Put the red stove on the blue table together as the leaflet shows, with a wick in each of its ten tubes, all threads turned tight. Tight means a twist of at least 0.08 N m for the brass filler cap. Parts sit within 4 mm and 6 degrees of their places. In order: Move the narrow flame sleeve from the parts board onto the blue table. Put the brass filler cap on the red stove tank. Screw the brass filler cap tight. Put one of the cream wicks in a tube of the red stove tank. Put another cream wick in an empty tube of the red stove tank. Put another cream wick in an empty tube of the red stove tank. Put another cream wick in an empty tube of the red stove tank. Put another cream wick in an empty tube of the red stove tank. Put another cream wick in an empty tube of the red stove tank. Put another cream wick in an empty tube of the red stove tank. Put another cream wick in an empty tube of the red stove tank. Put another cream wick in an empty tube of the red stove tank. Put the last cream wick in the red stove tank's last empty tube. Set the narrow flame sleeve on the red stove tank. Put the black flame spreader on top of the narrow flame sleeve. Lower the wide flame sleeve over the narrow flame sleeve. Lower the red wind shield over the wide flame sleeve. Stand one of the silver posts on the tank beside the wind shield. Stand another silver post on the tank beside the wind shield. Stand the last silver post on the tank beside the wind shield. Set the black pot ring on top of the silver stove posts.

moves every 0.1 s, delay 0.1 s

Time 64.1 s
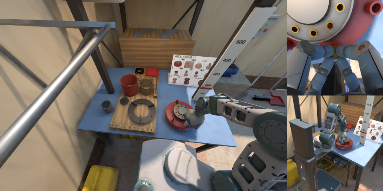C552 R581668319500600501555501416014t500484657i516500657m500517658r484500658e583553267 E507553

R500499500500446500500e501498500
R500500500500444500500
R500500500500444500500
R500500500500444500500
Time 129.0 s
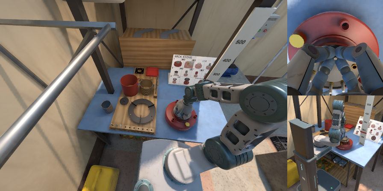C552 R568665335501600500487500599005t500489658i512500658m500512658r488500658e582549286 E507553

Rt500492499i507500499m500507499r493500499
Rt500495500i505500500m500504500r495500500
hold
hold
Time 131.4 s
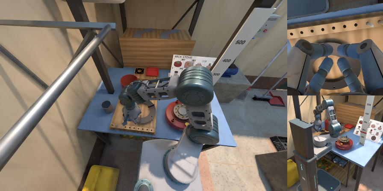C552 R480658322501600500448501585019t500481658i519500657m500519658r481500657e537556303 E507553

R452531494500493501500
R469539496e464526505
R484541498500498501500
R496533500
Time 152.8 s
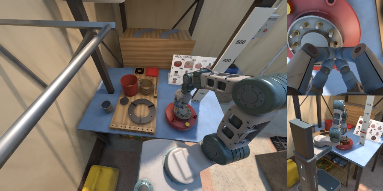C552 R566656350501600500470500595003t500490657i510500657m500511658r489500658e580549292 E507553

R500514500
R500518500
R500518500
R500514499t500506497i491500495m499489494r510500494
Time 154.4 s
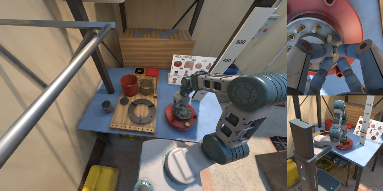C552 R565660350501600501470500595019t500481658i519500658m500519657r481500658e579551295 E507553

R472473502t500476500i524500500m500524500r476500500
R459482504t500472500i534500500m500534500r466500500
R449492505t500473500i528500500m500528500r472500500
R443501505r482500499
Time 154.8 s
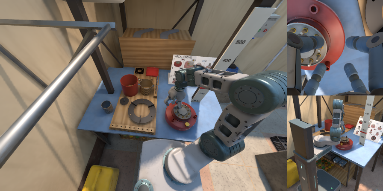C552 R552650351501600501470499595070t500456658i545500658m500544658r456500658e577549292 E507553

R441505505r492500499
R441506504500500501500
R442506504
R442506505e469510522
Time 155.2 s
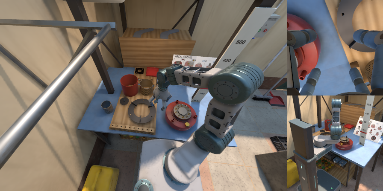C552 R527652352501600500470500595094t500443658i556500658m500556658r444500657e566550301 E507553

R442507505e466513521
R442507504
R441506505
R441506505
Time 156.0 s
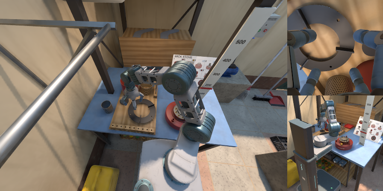C552 R478657356500600500470500595094t500443658i556500658m500556658r443500657e533560318 E507553

R442506505e457523512
R442506505
R442506505
R442507504
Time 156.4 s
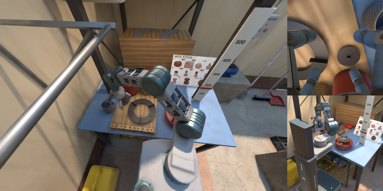C552 R453660357501600500470500595094t500443658i556500658m500556658r443500657e514570323 E507553

R443507504
R448508504
R456509504
R469509503
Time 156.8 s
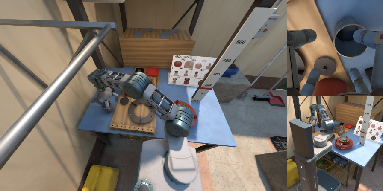C552 R430664359501600500470501595094t500443658i556500658m500556658r443500657e494580326 E507553

R483508502
R492506502
hold
hold
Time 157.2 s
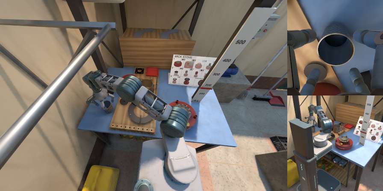C552 R423667359500600500470500595094t500443658i556500658m500556658r443500657e485586326 E507553

hold
hold
hold
R501508499
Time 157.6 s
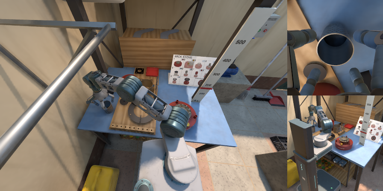C552 R423667359500600500470500595094t500443658i556500658m500556658r443500657e485586326 E507553

R501515499499500500500
R501519500
R500517501t500505500i495500500m500495500r505500500
R500511500500499500500
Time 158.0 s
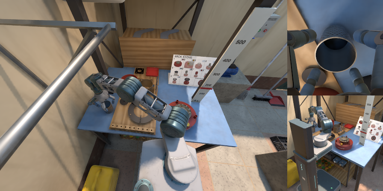C552 R423673359500600499470501595094t500443658i556500658m500556658r444500657e485588327 E507553

R500503500500498500500t500505500i495500500m500495500r505500500
R500500500500499500500t500505500i495500500m500495500r505500500
R501500500500501500500t500505500i494500500m500495500r505500500
R500500500500502500500t500505500m500495500r505500500
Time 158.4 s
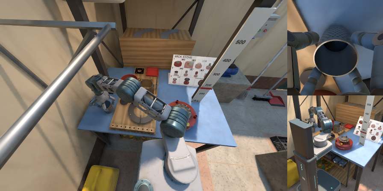C552 R423674359500600499469501595081t500450658i550500658m500550658r450500657e484589327 E507553

Rt500506500i494500500m500494500r505500500
Rt500501500i499500500m500499500r501500500
Rt500505499i492500498m500492498r507500499
Rt500510497i485500496m500484496r515500497
R501496500t500514496i479500494m500479494r521500495e503501500
R501490500r520500495
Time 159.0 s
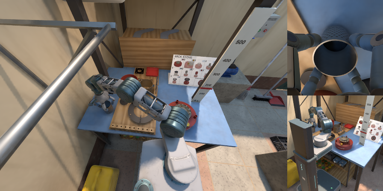C552 R423674359500600499470501595074t500454657i546500658m500547658r453500658e484589327 E507553

R504479500t500512497
R509468498
R522461497
R539462496
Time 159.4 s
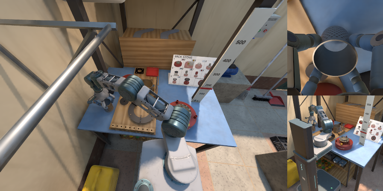C552 R426665359500600500470500595073t500454657i546500657m500547657r453500658e488585327 E507553

R552469495500500500500
R561479493
R565485492e556473489
R566487493e557476487
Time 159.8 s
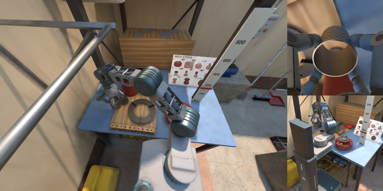C552 R448653357500600500470499595073t500454657i546500657m500547657r453500658e506571323 E507553

R566488493
R566488492
R565488492
R566488493
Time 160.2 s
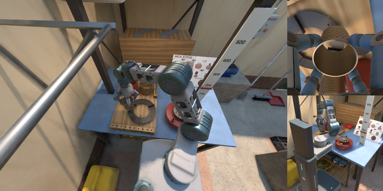C552 R476648354499600500470499595073t500454657i546500657m500547657r453500658e530560317 E507553

R566488493
R566488493
R566488492
R566489492
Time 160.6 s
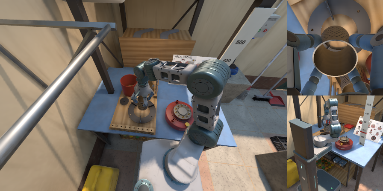C552 R503643351499600500470499595073t500454657i546500657m500547657r454500658e551552308 E507553

R566488493
R566488493
R566488493
R565488493
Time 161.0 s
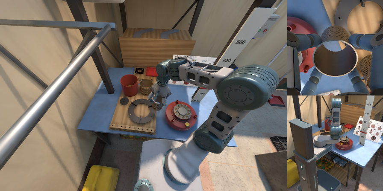C552 R531638349499600500470500595073t500454657i546500657m500547657r454500658e569548296 E507553

R565488493
R566489493
R564493493
R560501493
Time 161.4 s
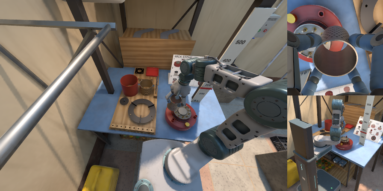C552 R558633346499600500470500595073t500454657i546500657m500547657r453500658e581546283 E507553

R549512495
R534524497
R519528498
R507523499
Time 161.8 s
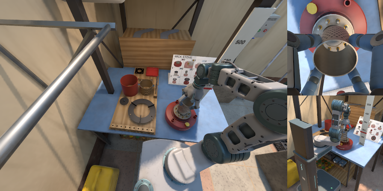C552 R576640344500600499470500595073t500454657i546500657m500547657r454500658e584546278 E507553

R502514500
hold
R500501500
hold
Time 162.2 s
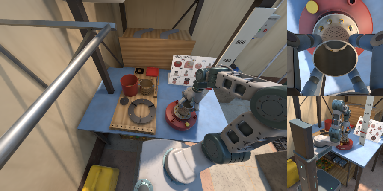C552 R577645344500600500470500595073t500454657i546500657m500547657r454500658e585547281 E507553

hold
R500502500
R500505499
R500507499i481501495r520501494
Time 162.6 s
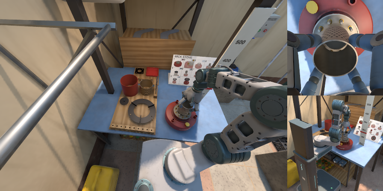C552 R577646344500600500470500595073t500454657i546500657m500547657r454500658e584547281 E507553

R500508500
R500508500
R499508500t500509498i485501496m500485496r515501496
Rt500503499i495500499m500495499r505500499
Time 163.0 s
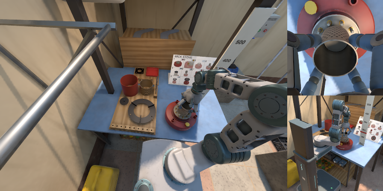C552 R577649344500600500470500595073t500454657i546500657m500547657r454500657e584547282 E507553

R500500500t500499500i501500500m500501500r499500500
Rt500497500i503500500m500503500r497500500
Rt500495500i505500500m500505500r495500500
Rt500491500i509500500m500509500r491500500
Rt500493500i507500500m500506500r493500500
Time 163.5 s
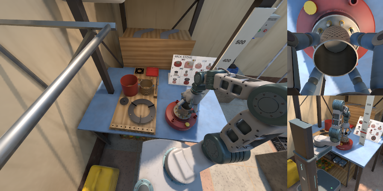C552 R577650344500600500470500595082t500450657i550500657m500551657r450500657e584547283 E507553

Rr496500500
Ri501500500
hold
R500497500
R500490500
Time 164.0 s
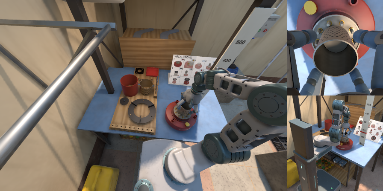C552 R577650344500600500470500595092t500444657i555500657m500555657r444500657e584547283 E507553

R497480501
R492471502
R481472505t500512500i488500500m500488500r512500500
R467482508
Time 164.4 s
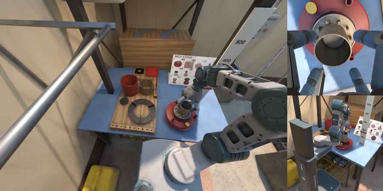C552 R575640344500600500470500595092t500445657i555500657m500555657r445500657e584547279 E507553

R453496510t500512500i488500500m500488500r512500500
R443510510t500512500i488500500m500488500r512500500
R438519508t500512500i488500500m500488500r512500500e482505530
R437523506t500512500i488500500m500488500r512500500
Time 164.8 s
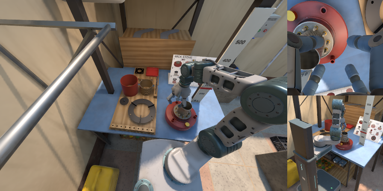C552 R554640348501600500470501595060t500461657i540500658m500540658r460500658e580547285 E507553

R437524504t500512500i487500500m500488500r512500500
R436523505t500511500i488500500m500488500r512500500
R436523505t500502499i495500498m500495498r504500498
R437523504t500505498i491500497m500490497r509500497
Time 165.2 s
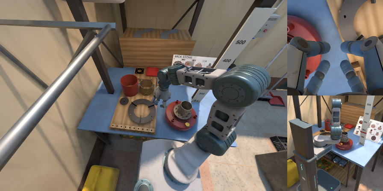C552 R528650349501600499470501595031t500476657i525500658m500526658r474500658e568550298 E507553

R437523507t500501500i498500500m500498500r502500500
R437524510t500505499i494500499m500495499r506500499
R439524513t500506498i492500497m500493497r508500497
R440523516t500500501i501500501m500500501r500500501e454524526
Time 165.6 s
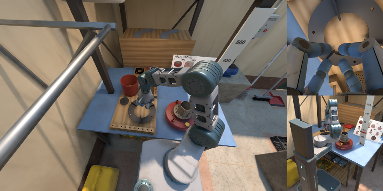C552 R501660352501600499470501595023t500479656i520500656m500521656r479500656e549555311 E507553

R441523521t500499500i500500501m500499500r500500501e454528526
R443523526t500496502i505500503m500505503r495500503e454532527
R445523532t500498501m500503501r497500501e453533529
R449524538t500499501r498500501
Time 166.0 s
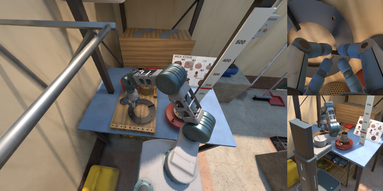C552 R476670361501600499470501595023t500478657i520500657m500520657r479500657e528567323 E507553

R456522540
R464519538
R474514531
R484510522
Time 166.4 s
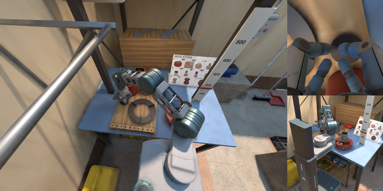C552 R458678376501600499470502595025t500478657i522500658m500522657r478500657e510581335 E507553

R493505514
hold
hold
hold
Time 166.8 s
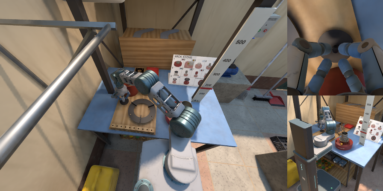C552 R455680381500600499470501595025t500478657i522500658m500522657r478500657e505587338 E507553

hold
hold
hold
R501507501
R501515501501500500500
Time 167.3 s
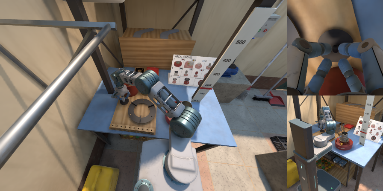C552 R455681381500600500470500595025t500478657i522500658m500522657r478500657e506586338 E507553

R501519501
R500517500t500505500i494500500m500496501r505500500
R500510500500498501500
R500504500500497501500t500505500i494500500m500496500r505500500
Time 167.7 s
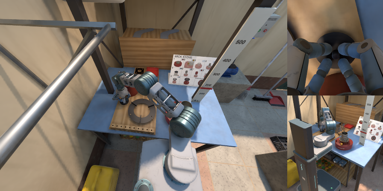C552 R455688381500600500470500595022t500480657i519500658m500521657r480500658e504590339 E507553

Rt500505500i495500500m500495500r505500500
Rt500505500i495500500m500495500r505500500
Rt500505500i499500500m500495500r505500500
Rt500499500m500497500r500500499
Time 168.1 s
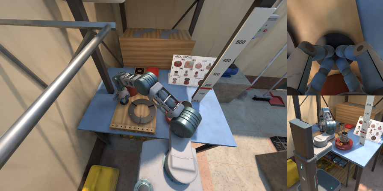C552 R455688381499600501468499595012t500485658i514500658m500516658r484500658e505590339 E507553

Rt500503498i494500497m500495497r505500497
R501498500t500506496i488500494m500491494r509500495
R501492500t500509495i485500492m500488493r513500493
R500480500i487500493
R500467500r512500494
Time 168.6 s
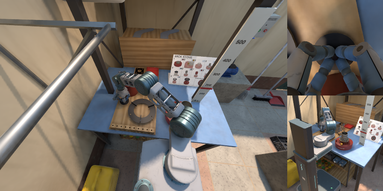C552 R456686381499600500468499595009t500486657i513500657m500514657r485500657e505589339 E507553

R502455499
R506446498e513477492
R516447495
R531454490
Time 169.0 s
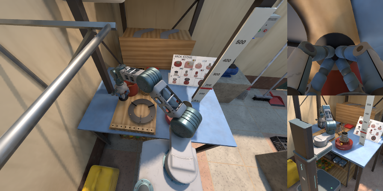C552 R457669381499600501468499595009t500486657i513500657m500514657r486500657e509580336 E507553

R545465485
R554475482
R559483481
R561486481499501499500
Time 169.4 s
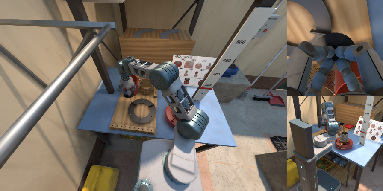C552 R473653376499600501468498595009t500486657i513500657m500514657r486500657e525567329 E507553

R561487480
R561488480
R561488480
R561487480
